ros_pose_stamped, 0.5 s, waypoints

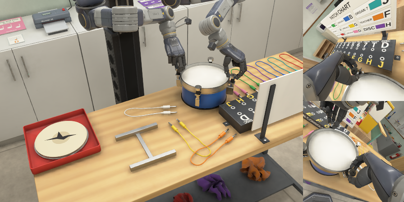R 350 60 135, 1 0 -100, 98 -19 1, 24, tips 14 26 124, 24 66 125, 7 66 125, -10 43 56, -22 42 51. L 537 213 135, -1 0 -100, -74 -67 1, 22, tips 15 -28 125, 24 -65 126, 6 -66 125, -10 -40 66, -21 -39 59. Base. Camera 1361 -614 866, -71 37 -60, 50 86 -6
right_pose: {position: {x: 0.3500, y: 0.0598, z: 0.1346}, orientation: {x: 0.771, y: 0.637, z: 0.003, w: 0.004}}
right_gripper: {position: 0.0245}
right_thumb: {thumb_x: 0.0139, thumb_y: 0.0262, thumb_z: 0.1240}
right_index: {index_x: 0.0237, index_y: 0.0657, index_z: 0.1247}
right_middle: {middle_x: 0.0067, middle_y: 0.0656, middle_z: 0.1250}
right_ring: {ring_x: -0.0102, ring_y: 0.0427, ring_z: 0.0555}
right_little: {little_x: -0.0220, little_y: 0.0421, little_z: 0.0505}
left_pose: {position: {x: 0.5372, y: 0.2127, z: 0.1354}, orientation: {x: 0.913, y: -0.407, z: -0.002, w: 0.003}}
left_gripper: {position: 0.0219}
left_thumb: {thumb_x: 0.0152, thumb_y: -0.0285, thumb_z: 0.1250}
left_index: {index_x: 0.0242, index_y: -0.0651, index_z: 0.1257}
left_middle: {middle_x: 0.0061, middle_y: -0.0656, middle_z: 0.1254}
left_ring: {ring_x: -0.0097, ring_y: -0.0402, ring_z: 0.0658}
left_little: {little_x: -0.0211, little_y: -0.0392, little_z: 0.0594}
base: {forward: 0.0000, left: 0.0000, turn_left: 0.000}

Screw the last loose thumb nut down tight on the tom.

right_pose: {position: {x: 0.3491, y: 0.0579, z: 0.1337}, orientation: {x: 0.407, y: 0.914, z: -0.001, w: 0.003}}
right_gripper: {position: 0.0283}
right_thumb: {thumb_x: 0.0137, thumb_y: 0.0252, thumb_z: 0.1239}
right_index: {index_x: 0.0235, index_y: 0.0682, index_z: 0.1247}
right_middle: {middle_x: 0.0065, middle_y: 0.0688, middle_z: 0.1250}
right_ring: {ring_x: -0.0102, ring_y: 0.0412, ring_z: 0.0595}
right_little: {little_x: -0.0215, little_y: 0.0401, little_z: 0.0525}
left_pose: {position: {x: 0.5357, y: 0.2125, z: 0.1343}, orientation: {x: 0.639, y: -0.769, z: -0.002, w: 0.005}}
left_gripper: {position: 0.0038}
left_thumb: {thumb_x: 0.0161, thumb_y: -0.0446, thumb_z: 0.1192}
left_index: {index_x: 0.0229, index_y: -0.0592, index_z: 0.1232}
left_middle: {middle_x: 0.0061, middle_y: -0.0580, middle_z: 0.1226}
left_ring: {ring_x: -0.0096, ring_y: -0.0401, ring_z: 0.0600}
left_little: {little_x: -0.0202, little_y: -0.0393, little_z: 0.0552}
